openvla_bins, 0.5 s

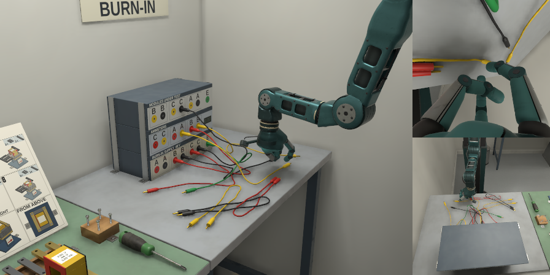R 252 74 1409, 37 61 70, 51 -77 40, 29, tips 0 29 106, 17 10 153, -17 10 153. Base. Camera 1441, -1 -94 -34

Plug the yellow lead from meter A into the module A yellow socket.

138 131 143 127 133 130 50 128 128 128 128 128 128 128 128 128 128 128 128
